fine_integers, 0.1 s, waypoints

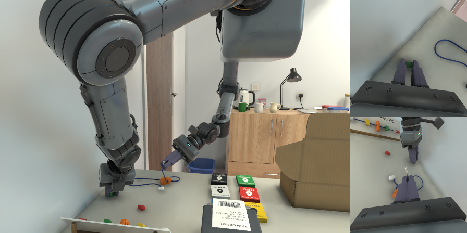R 267 -8 72, 66 62 -41, 71 -36 61, 3. L 413 108 21, 40 -44 -80, -83 -54 -12, 18. Base. Camera 104 740 380, 17 -97 -18, -99 -17 0
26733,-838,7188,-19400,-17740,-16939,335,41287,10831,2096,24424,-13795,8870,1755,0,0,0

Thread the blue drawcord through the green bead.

26695,-830,7176,-19505,-17589,-16945,27,41079,10759,3073,24423,-13796,8871,0,20,42,0
